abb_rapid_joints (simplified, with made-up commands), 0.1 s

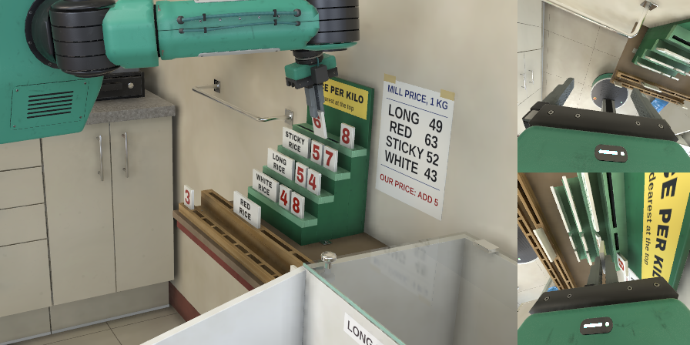R joints 95 32 -100 90 -98 78 -21, 683 -152 288, 21 -4 -98, 96 -17 22, 7. L joints 93 38 -79 91 -88 102 -127, 636 202 400, 0 0 -100, 0 -100 0, 110. Torso joints 751. Base. Camera -446 -1345 675, 60 74 -31, 78 -62 2
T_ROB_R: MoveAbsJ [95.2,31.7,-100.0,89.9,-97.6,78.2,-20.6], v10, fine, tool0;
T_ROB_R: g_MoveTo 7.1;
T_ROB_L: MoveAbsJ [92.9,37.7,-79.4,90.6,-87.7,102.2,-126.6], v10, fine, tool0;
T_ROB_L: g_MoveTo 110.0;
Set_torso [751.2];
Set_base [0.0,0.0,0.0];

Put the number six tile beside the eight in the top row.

T_ROB_R: MoveAbsJ [94.7,29.9,-99.6,85.2,-97.3,77.7,-23.5], v200, fine, tool0;
T_ROB_R: g_MoveTo 6.1;
T_ROB_L: MoveAbsJ [92.9,37.8,-79.4,90.7,-87.7,102.3,-126.6], v10, fine, tool0;
Set_base [0.1,0.1,0.0];
